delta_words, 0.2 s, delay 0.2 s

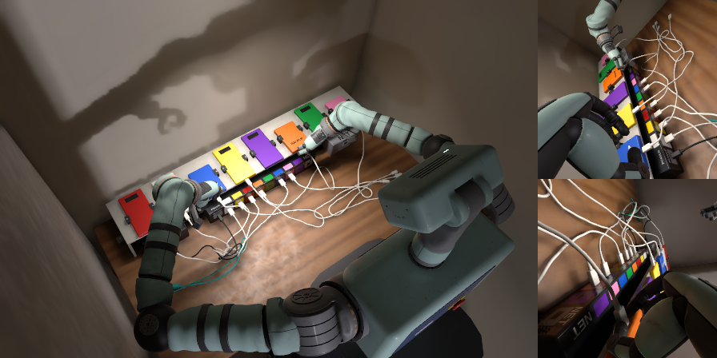R 141 1174 873, -36 89 28, -73 -8 -68, 2, tips 16 28 91, 15 49 91, 6 38 53. L -133 1031 584, -6 100 6, -66 0 -75, 9, tips 15 -24 90, 14 -55 92, 5 -36 62. Base. Camera 2074, 2 84 54, 100 -2 0

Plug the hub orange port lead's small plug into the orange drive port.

R right 4 down 1 near 6 tipnear 1 cw 3 tipright 4 open 4t500496500i500503500m500500500 L left 1 down 1 away 1 tipaway 0 close 1t500500500i500500500m500500500 B500500500
